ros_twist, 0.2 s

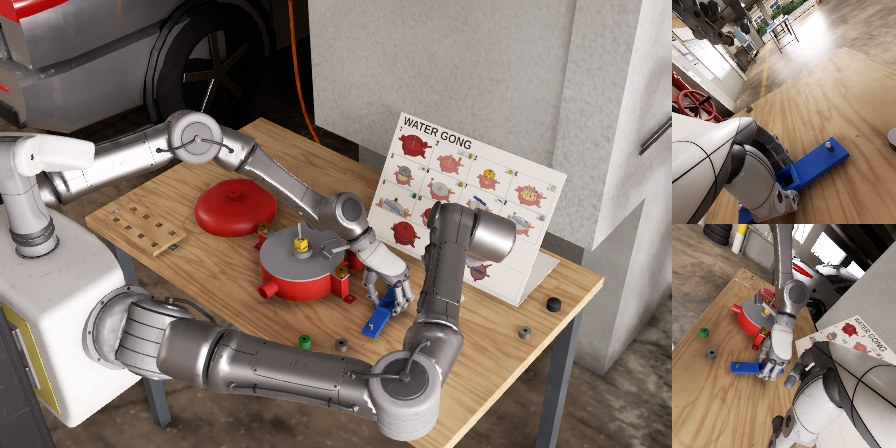R 613 -401 174, 0 1 -100, 39 92 0, 24, tips 15 23 122, 17 78 124, 7 47 80, -11 44 72. L 641 -243 16, 0 0 -100, -25 97 0, 28, tips 15 -28 134, 26 -73 135, 7 -72 136, -11 -43 71. Base. Camera -378 -1061 1273, 57 54 -62, 66 -75 -3

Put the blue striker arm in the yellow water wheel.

right_twist: {linear: {x: 0.000, y: 0.000, z: 0.000}, angular: {x: 0.00, y: 0.00, z: 0.00}}
right_gripper: {position: 0.024}
right_thumb: {thumb_x: 0.000, thumb_y: 0.000, thumb_z: 0.000}
right_index: {index_x: 0.000, index_y: 0.000, index_z: 0.000}
right_middle: {middle_x: 0.000, middle_y: 0.000, middle_z: 0.000}
right_ring: {ring_x: 0.000, ring_y: 0.000, ring_z: 0.000}
left_twist: {linear: {x: 0.000, y: 0.000, z: 0.000}, angular: {x: 0.00, y: 0.00, z: 0.00}}
left_gripper: {position: 0.012}
left_thumb: {thumb_x: 0.006, thumb_y: -0.045, thumb_z: -0.017}
left_index: {index_x: -0.004, index_y: 0.030, index_z: -0.010}
left_middle: {middle_x: 0.000, middle_y: 0.021, middle_z: -0.012}
left_ring: {ring_x: 0.000, ring_y: 0.000, ring_z: -0.005}
cmd_vel: {linear: {x: 0.000, y: 0.000}, angular: {z: 0.00}}
